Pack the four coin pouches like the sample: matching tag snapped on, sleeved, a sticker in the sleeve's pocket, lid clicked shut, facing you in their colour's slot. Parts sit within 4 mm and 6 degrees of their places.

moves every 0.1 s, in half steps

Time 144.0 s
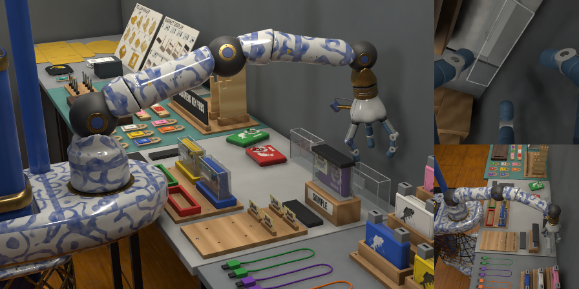C521 R590660644516599503591484539076t500454647i539523647m460523647e499592636

R506552501501500496500
R500526502
R500508502
hold
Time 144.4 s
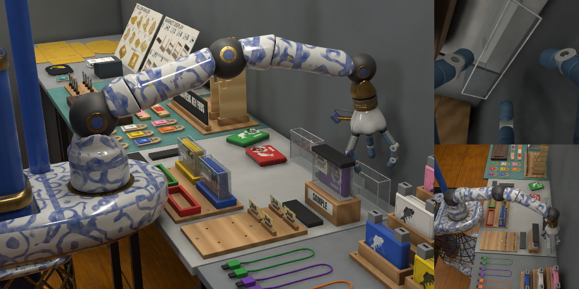C521 R590665644517598503591483539076t500454647i539523647m460523647e499594637

hold
R500508500
R500518498500498500500
R501524496
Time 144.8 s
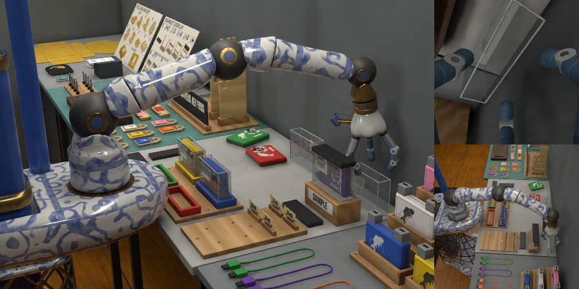C521 R591668644517598503590483539076t500454647i539523647m460523647e499594637

R499526496
R498522500
R500518500
R500512500
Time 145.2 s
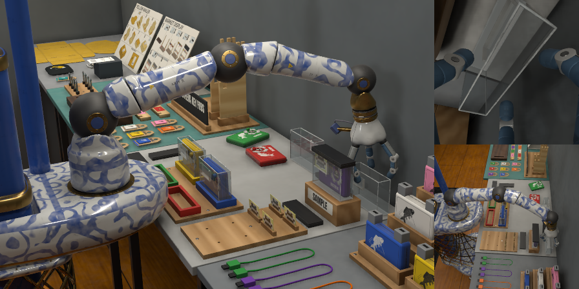C521 R590672644517598504590483540076t500454647i539523647m460523647e500596637

R500506500
hold
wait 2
Rt500506500i495497500m505497500
R498502498t500512500i490494500m510495500
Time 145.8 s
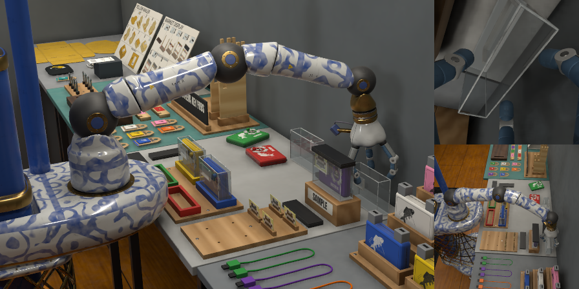C521 R590673644517598504590483539074t500455647i539522647m461522647e500596637

Rt500512500i490494500m511494500
R498502500m507496500
R498502500t500505499i494497499m505497499
R498498500t500507497i492495497m508495497
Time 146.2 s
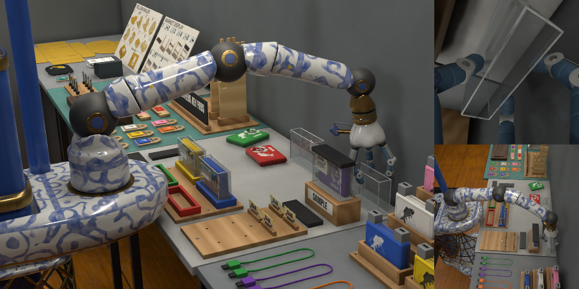C521 R590673644517598504590483540053t500465647i529517647m470518647e500596637

R500476500t500509497i490493496m510494496
R500446500
R500412498t500510498i492494498m508494498
R498386500i494494498m505494498
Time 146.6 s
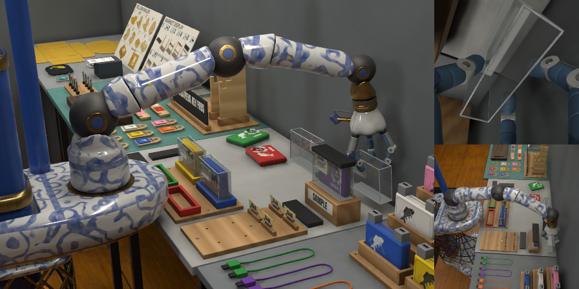C521 R590665644517598504590483539045t500466646i524516645m476516645e498592636

R494376501500500502500
R485376505
R459386515500500502500t500510497i497494498m503494499e467438516
R428402526499500504500e436402537
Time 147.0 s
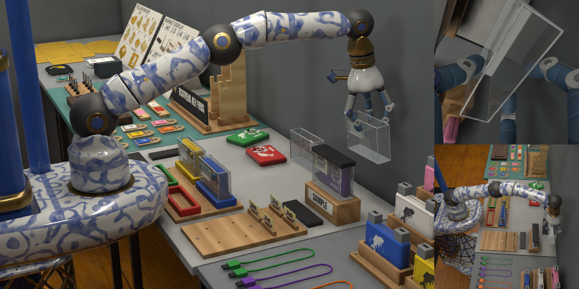C521 R586636645517599503590483539043t500466647i523516645m477516645e494582636

R404422536499500506500
R390444537499500506500
R381464540499500508500i497493499m502493499
R377476543499500508500
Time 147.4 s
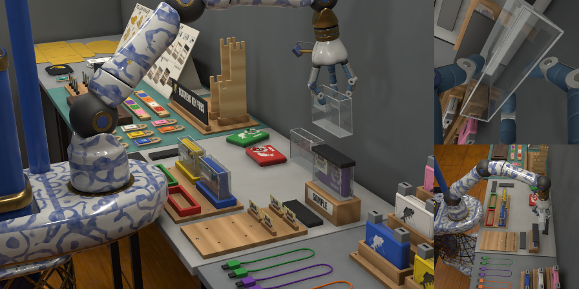C521 R562622653514599503591486539043t500466647i523516645m477516645e473558643

R379486543499500508500
R377494543497500508500i495495498m505495498
R375502543497500508500
R375508543498500510500
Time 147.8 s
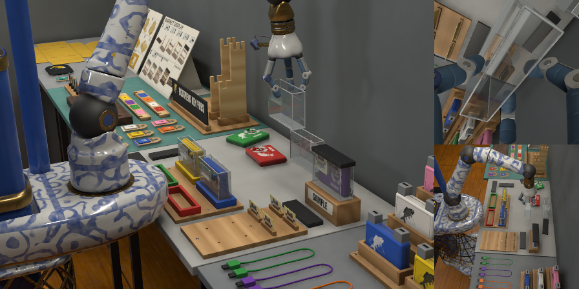C521 R535620663510599502591490539043t500466647i522516645m477516645e451545642

R379514543498500510500
R379520543499500508500
R379524541499500508500
R379530541499498508500
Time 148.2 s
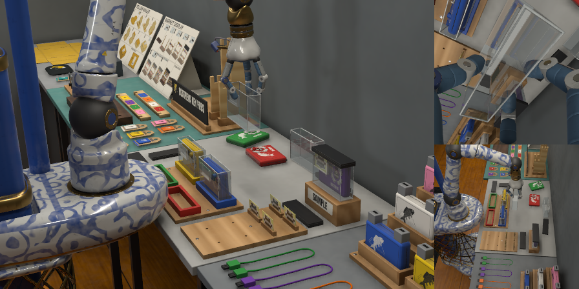C521 R512624671506600502592494539043t500467647i522516645m477516645e437538634

R381536542499498508500
R383538540499500508500
R385546541499500508500i496493497
R387552539499500506500
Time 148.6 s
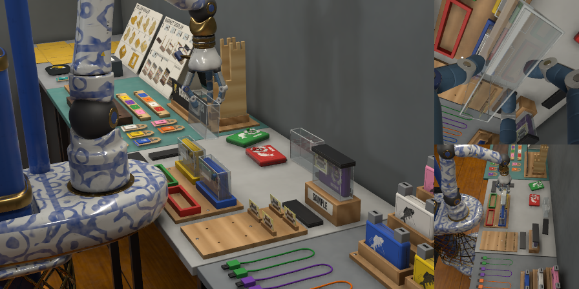C521 R482633681500600500592500540043t500467647i522516645m477516645e430536629

R392560536499500506500
R399570533501500506500i496494498
R414582529501500506500
R431588524499500506500
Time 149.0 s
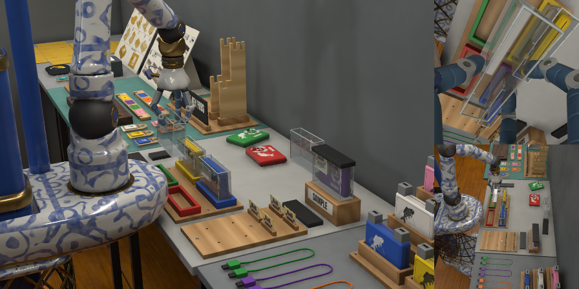C521 R460649688497600500592503539043t500466647i522516645m478516645e428537634

R457576515e496516558
R481558507
R494530501
hold
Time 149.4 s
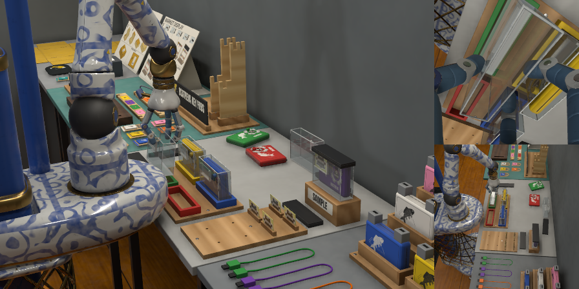C521 R454662691496600499592504539043t500466647i522516645m478516645e428540643

hold
R500500500
R500500500500500502500
R502502502499500506500
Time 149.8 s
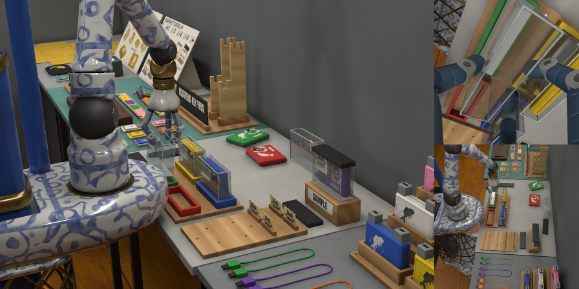C521 R454662690495600499592505539043t500466647i522516645m478516645e428540643

R502506502498500512500
R502510502
R500514500
R500516500
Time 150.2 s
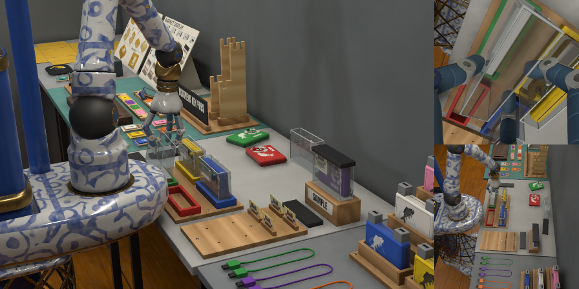C521 R454664691490599498591510539043t500466647i522516645m478516645e430541647

R502514498
R505508495
R506502491498500500500
R506504499494500499500
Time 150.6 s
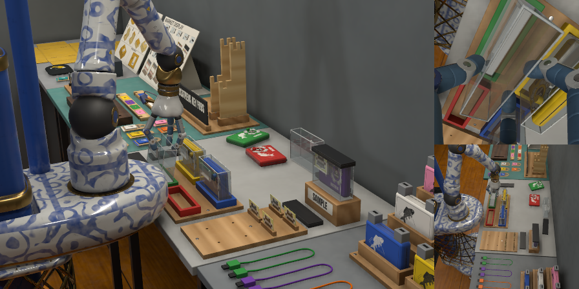C521 R455666690490599498591510539043t500466647i522516645m478516645e430542648

R505506509491500494500
R495506507496500487500
R484504497505500483500
R481504493510500479500
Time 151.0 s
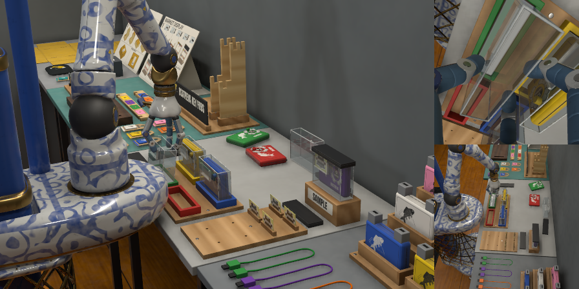C521 R454668691498600496592504539043t500467647i522516645m478516645e427542649

R483506493510500479500
R489510496
R496514499501500496500
R500514500
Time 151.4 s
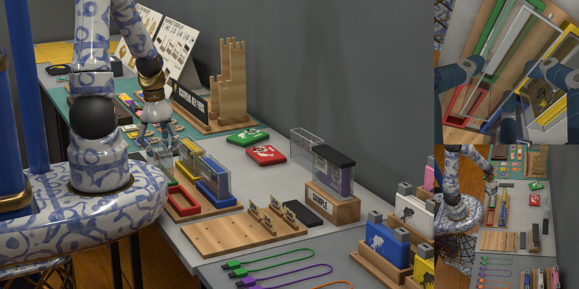C521 R452670690507600500592493539043t500467647i522516645m478516645e424542648

R498510500
hold
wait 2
R500498500t500505499i498497499m502497499
Rt500499500i499500500m501500500
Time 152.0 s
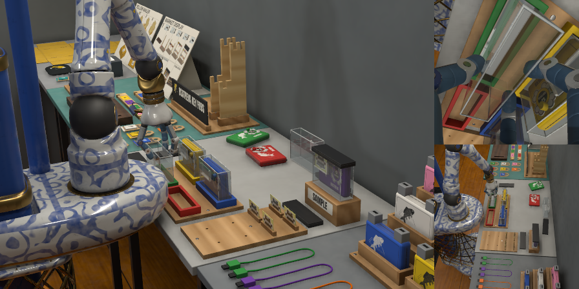C521 R451671690508600500592493539043t500466647i522516645m478516645e424542649

R500498500i501500500m499500500
Rt500499500i502501500m498501500
Rt500499500i503501500m497501500
Rt500498500i503501500m497501500
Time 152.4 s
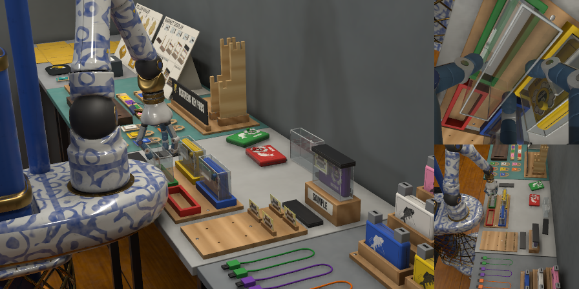C521 R451671690508600500592493539048t500464647i524517645m476517645e424542649

Rt500492500i510504501m490504501
Rt500490499i514506501m486506501
Rt500493500
Rt500497500i508503501m492503501
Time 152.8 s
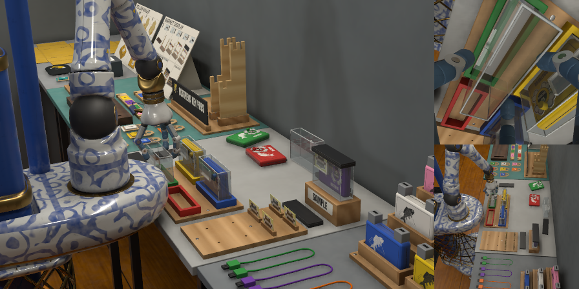C521 R451671690508600500592493539070t500455647i536522646m464522646e424542649

R500498500m496501500
R500482500
R502462498i501500500
R521452496
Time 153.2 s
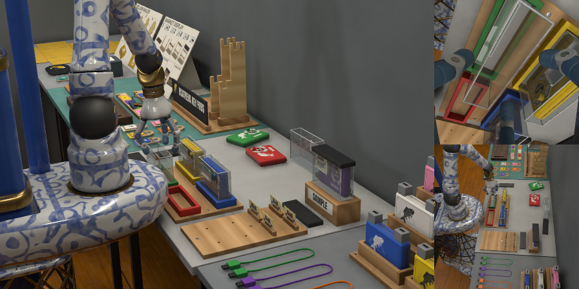C521 R452665690508600500592493539075t500454647i539523647m460523646e423540645

R544452492500498500500
R573454489500498498500
R598454483502500498500
R611456481502500498500
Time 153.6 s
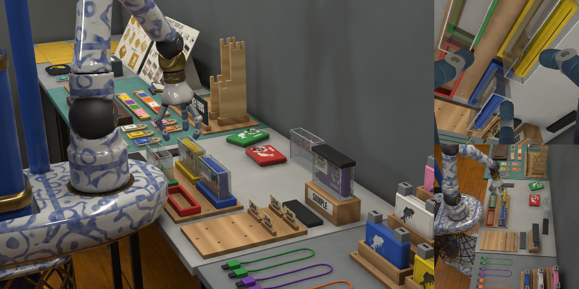C521 R467656687508600501592492539076t500454647i539523647m460523646e427538638

R615460480501500496500
R615462480501500496500
R615464480
R618466478501500496500
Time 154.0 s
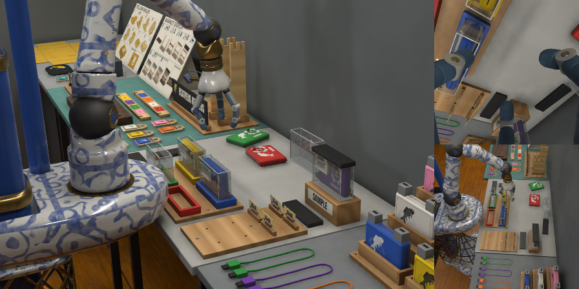C521 R496646682509600502591491540076t500454647i539523647m460523646e434539640

R617468480503498496500
R615470480503498496500e543520530
R616470478
R617470480503500494500
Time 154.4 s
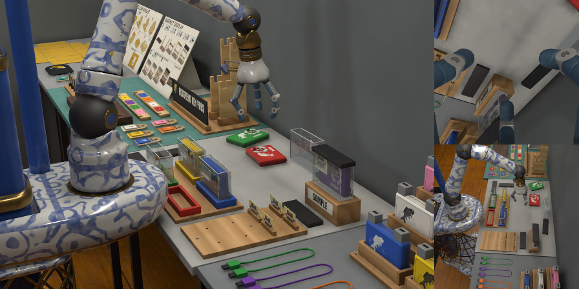C521 R519640678510599503591489541076t500454647i539523647m460523646e445544646

R620472479
R618474478503500496500
R617474480503500496500
R620474479503500494500
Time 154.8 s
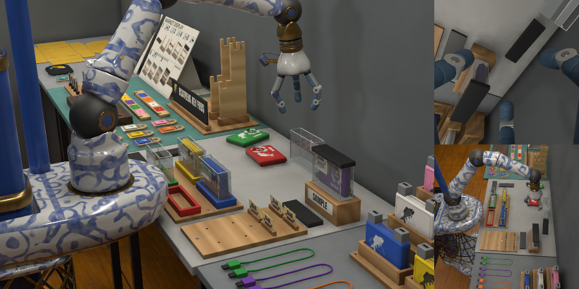C521 R546634673512599505590487540076t500454647i539523647m460523646e462553649

R620476479
R617480480503500496500
R613484481503500494500
R590492486
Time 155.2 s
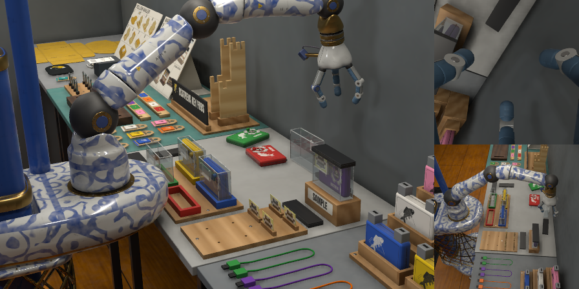C521 R574629668514599506590484541076t500454647i540523647m460523646e483571647

R561500490
R533502496
hold
hold
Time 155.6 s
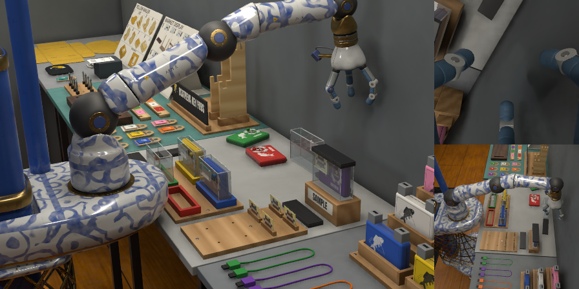C521 R580629667515599507590483540076t500454647i540523647m460523646e493584642

hold
hold
hold
B500502500
B499507500
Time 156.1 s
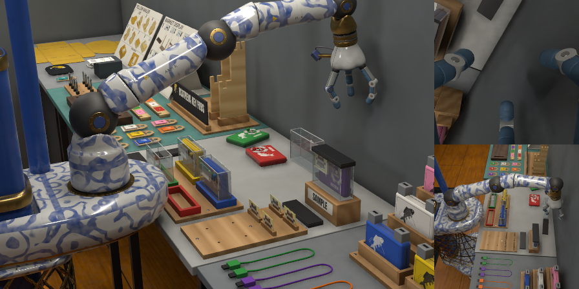C521 R580629667516599507590483540076t500454647i540523647m460523646e493584643

R500500502500498500500 B499515500
B498524500
B497533500
B496539500
